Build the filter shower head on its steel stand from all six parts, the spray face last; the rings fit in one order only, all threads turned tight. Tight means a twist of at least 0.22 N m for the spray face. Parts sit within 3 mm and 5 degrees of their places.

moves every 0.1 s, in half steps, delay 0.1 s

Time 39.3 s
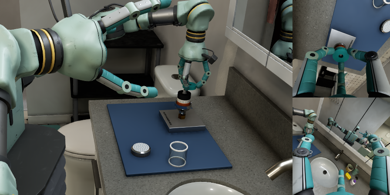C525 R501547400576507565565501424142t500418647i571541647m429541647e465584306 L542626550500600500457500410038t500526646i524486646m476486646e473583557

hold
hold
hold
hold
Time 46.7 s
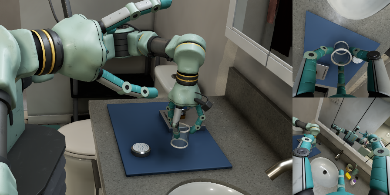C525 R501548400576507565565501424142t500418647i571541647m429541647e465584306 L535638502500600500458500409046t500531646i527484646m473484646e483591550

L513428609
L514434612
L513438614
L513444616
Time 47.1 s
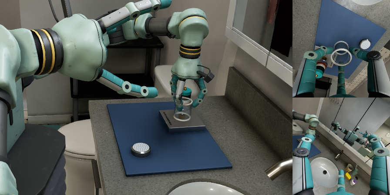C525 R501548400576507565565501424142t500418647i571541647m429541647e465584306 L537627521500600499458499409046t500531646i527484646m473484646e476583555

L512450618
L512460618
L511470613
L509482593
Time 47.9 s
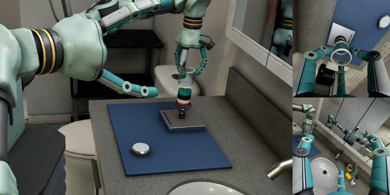C525 R501548400576507565565501424142t500418647i571541647m429541647e465584306 L541618553500600499458499409046t500531646i527484646m473485646e473577556

hold
hold
hold
hold
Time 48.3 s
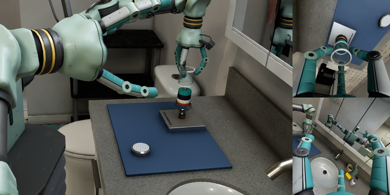C525 R501548400576507565565501424142t500418647i571541647m429541647e465584306 L541618554500600500458500409046t500531646i527484646m473485646e473577556

L498498496
hold
hold
L497496498
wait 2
L497506498e505512499
L497516498e506520501
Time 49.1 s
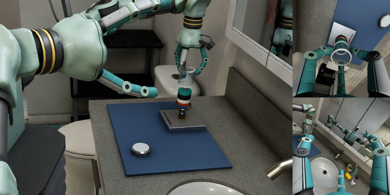C525 R501548400576507565565501424142t500418647i571541647m429541647e465584306 L541618553500600500458500409046t500531646i527484646m473485646e473577556

L497524498
L497524498
L497526498
L497528498
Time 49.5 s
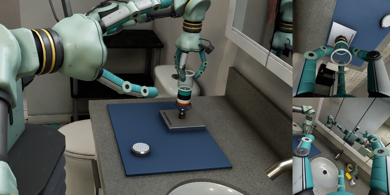C525 R501548400576507565565501424142t500418647i571541647m429541647e465584306 L541622553500600500458500409046t500531646i527484646m473485646e472581557

L497536498
L498540499
L498544499i484509494m516508495
L498542499
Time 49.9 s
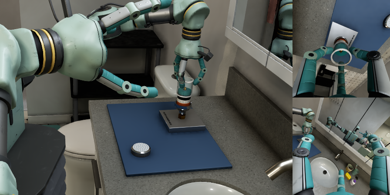C525 R501548400576507565565501424142t500418647i571541647m429541647e465584306 L541629553500600500458500409046t500531646i527484646m473485646e472585559

L497536498
L497530498
L497516498
hold
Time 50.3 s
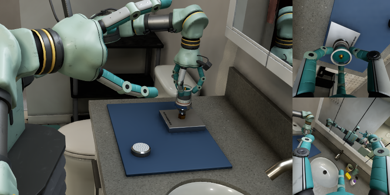C525 R501548400576507565565501424142t500418647i571541647m429541647e465584306 L541636553500600500458500409046t500531646i527484646m473484646e471588560

hold
hold
L498498499t500494498i492505497m508504497
Lt500501500i499500500m501500500
Lt500502500i501499500m499499500
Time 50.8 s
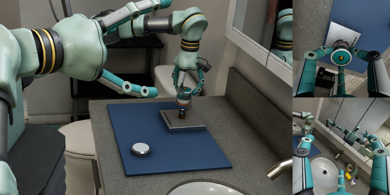C525 R501548400576507565565501424142t500418647i571541647m429541647e465584306 L541636553500600500458500409047t500532646i527484646m473484647e471588560

Lt500503500i502499500m498499500
Li502499500m498499500
Lm498499500
L497496498i501499500
Li501499500
L497490498t500508500i508496500m493496500
L498478499m492496500
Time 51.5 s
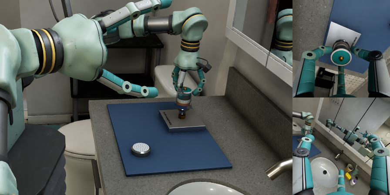C525 R501548400576507565565501424142t500418647i571541647m429541647e465584306 L541636553500600500458500409054t500535646i530482647m470482647e471588560

L498462499500488500500t500507500
L498446499500468500500
L491442488500436500500
L479446472500404500500
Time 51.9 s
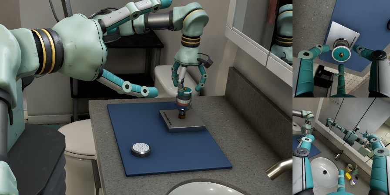C525 R501548400576507565565501424142t500418647i571541647m429541647e465584306 L541630553500600500468500405070t500543646i537479646m463478647e472585559

L466464455500382500500
L459488444500372500500
L453508438502368501500
L452520435502366501500e494544510
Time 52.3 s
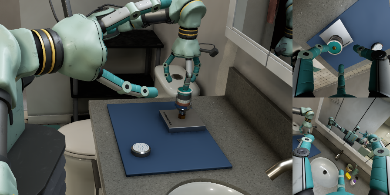C525 R501548400576507565565501424142t500418647i571541647m429541647e465584306 L536625546500600500535500406070t500543646i537479646m462478647e469586561

L452526435500364500500
L454530436500364500500
L456532437498366499500
L456532437500366500500
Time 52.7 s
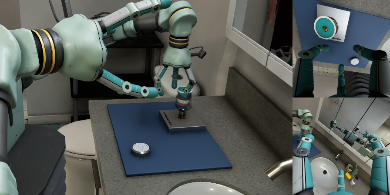C525 R501548400576507565565501424142t500418647i571541647m429541647e465584306 L529630535500600501591500459070t500543646i537479646m462478647e467595563

L455534439499366502500
L455536439499366502500
L456538440500366500500e511566488
L456538440500366500500e513566485
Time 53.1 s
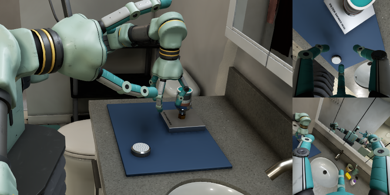C525 R501548400576507565565501424142t500418647i571541647m429541647e465584306 L521637524500600500593500536070t500543646i537479646m462478647e468603563

L458538441500368500500e517568480
L460538445500374500500e513558482
L461538447500378500500e509550484
L462536450500380500500e508538486
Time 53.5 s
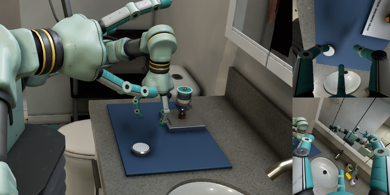C525 R501548400576507565565501424142t500418647i571541647m429541647e465584306 L515644514500600501542499591070t500543646i537479646m462478647e470614560

L464536451500378500500e507530488
L468534456500376500500e505524491
L472530461500376500500e508514491
L476524470500392500500e506506494
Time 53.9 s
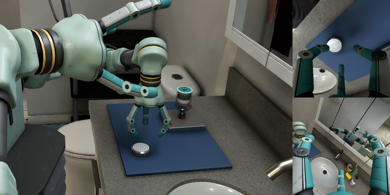C525 R501547400576507565565501424142t500418647i571541647m429541647e465584306 L509650506500600501472499596070t500543646i537479646m462478647e470618558

L483518478500412500500e504504498
L489510487498444499500e501502498
hold
hold
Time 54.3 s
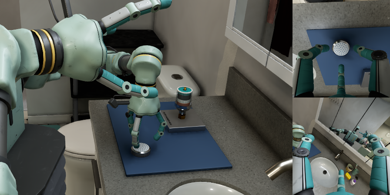C525 R501548400576507565565501424142t500418647i571541647m429541647e465584306 L507654503500600501430500572070t500543646i537479646m462478647e471618558

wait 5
L499498502
hold
hold
hold
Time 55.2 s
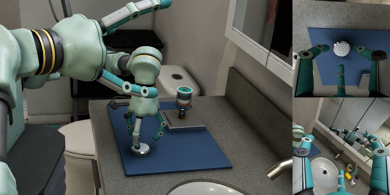C525 R501548400576507565565501424142t500418647i571541647m429541647e465584306 L507654503500600500429500571070t500543646i537479646m462478647e470619558

L498512503m501500500
L498528503t500496499i495503499m505503499e491508504
L498542503t500500501i499500500m501500500e489512503
L497544501t500496500i495503500m505503500
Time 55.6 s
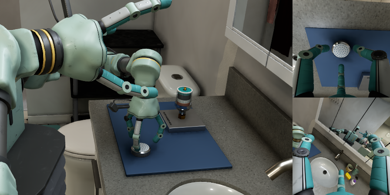C525 R501548400576507565565501424142t500418647i571541647m429541647e465584306 L507658503500600500429500571065t500541646i535480646m465480646e469620559

L497534501499500502500t500501501i502499501m499499501
L497522501m499499500
Lt500502500
L498502499
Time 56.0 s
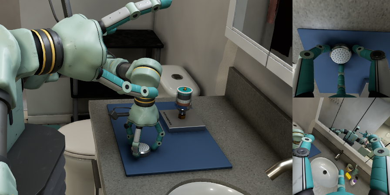C525 R501548400576507565565501424142t500418647i571541647m429541647e465584306 L507663503499600500429500571067t500542647i536479647m464479647e468622559

hold
Lt500495500i496502500m504502500
Li495503500m504503500
L498500499t500495500
Lt500495500i495503500m504503500
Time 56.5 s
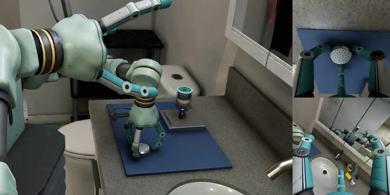C525 R501548400576507565565501424142t500418647i571541647m429541647e465584306 L507663503499600500429500571061t500538647i533481647m467481647e468622559

Lt500495500i495503500m504502500
L497498501t500495500i499500500m504502500
Lt500499500i497501499m501501500
Lt500494498i491505497m508504498
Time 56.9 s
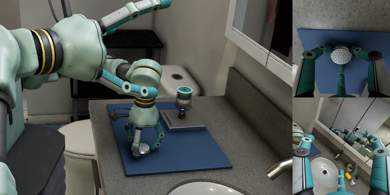C525 R501548400576507565565501424142t500418647i571541647m429541647e465584306 L507663503499600500429500571056t500534647i532481647m469482647e468622559

Lt500489496i484510494m514509495
Lt500486495i481511493m517511493
hold
Lm517510494
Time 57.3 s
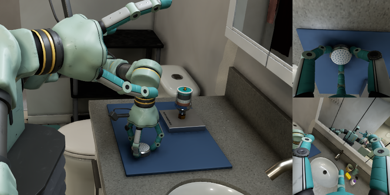C525 R501548400576507565565501424142t500418647i571541647m429541647e465584306 L507663503499600500429500571052t500533646i530482646m470483646e468622559

Li483510494m517509494
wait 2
L498480499
L501462503501498498500
L511444518501492498500e508458507
L522434534500484500500e506446510
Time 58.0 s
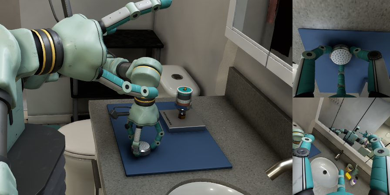C525 R501548400576507565565501424142t500418647i571541647m429541647e465584306 L507660504500600500429500570052t500533646i530482646m470483646e468619559

L534430550500472500500
L539430560500462500500
L543432565500456500500e495446513
L544434567500454500500
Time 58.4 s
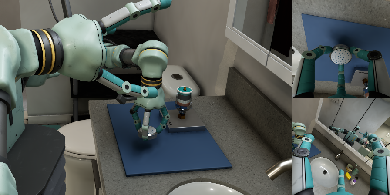C525 R501548400576507565565501424142t500418647i571541647m429541647e465584306 L513648512500600500418500557052t500533646i530482646m470483646e468610562

L546436568500454500500
L546438568500456500500e503452502
L548442569501456498500e504452500
Re500502500 L548444572501454498500e505448499
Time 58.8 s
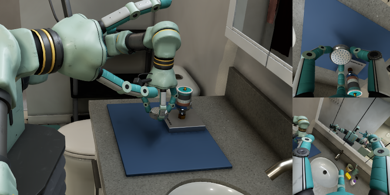C525 R501548400576507565565501424142t500418647i571541647m429541647e465584306 L521638524499600499406499533052t500533646i530482646m470483646e467601563

L548448572501454498500e508450493
L549452575500454500500e516452488
L551456576502456501500e515456486
L553462577503456499500e523458481
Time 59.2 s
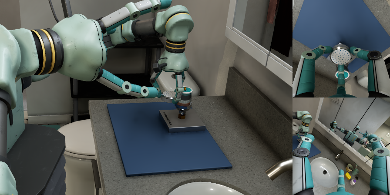C525 R501548400576507565565501424142t500418647i571541647m429541647e465584306 L530630537499600499400499506052t500533646i530482646m470483646e469593562

L550472573503456499500e524468479
L546484568501456498500
L536494553501462498500
L525502537501470498500
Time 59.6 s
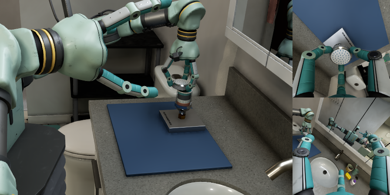C525 R501547400576507565565501424142t500418647i571541647m429541647e465583305 L538626550499600499402499480052t500533646i530482646m470483646e473588559

L512502519
L505500507503492499500
hold
hold
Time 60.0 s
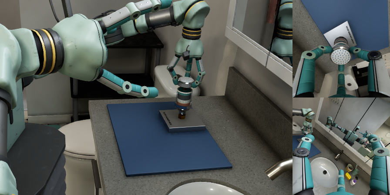C525 R501548400576507565565501424142t500418647i571541647m429541647e465583305 L541627554500600500405499470052t500533646i530482646m470483646e474588558

L497496498
hold
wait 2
L495496497
hold
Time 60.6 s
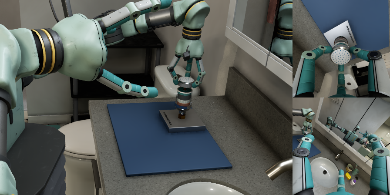C525 R501548400576507565565501424142t500418647i571541647m429541647e465583305 L541627554500600500405500470052t500533646i530482646m470483646e474588558

hold
hold
hold
L498504496
L498512496
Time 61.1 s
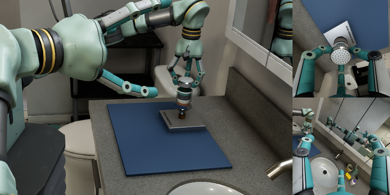C525 R501548400576507565565501424142t500418647i571541647m429541647e465583305 L541627554500600500405500470052t500533646i530482646m470483646e474589558

L498518496
L497516498
hold
hold
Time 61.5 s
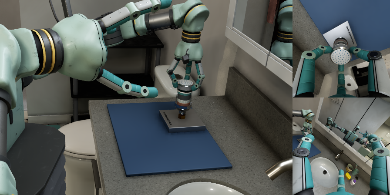C525 R501548400576507565565501424142t500418647i571541647m429541647e465583305 L541630553500600500405500470052t500533646i530482646m470483646e473591559

hold
L496498500498550499500
L496498500498600499500
L497498501500636500500m518509494
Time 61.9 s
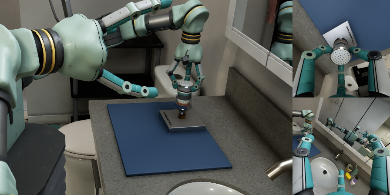C525 R501548400576507565565501424142t500418647i571541647m429541647e465583305 L541630553500600500401500484052t500533646i530482646m470483646e473590559

L497498501500646500500
L497498501500650500500
L496498500500652500500
L497498498500652500500
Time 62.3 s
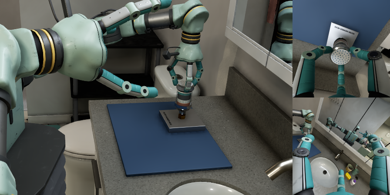C525 R501548400576507565565501424142t500418647i571541647m429541647e465583305 L541630554500600500423500564052t500533646i530482646m470482646e472587559

L497498498500650500500
L497498498500650500500
L498498499500650500500
L497498498500652500500
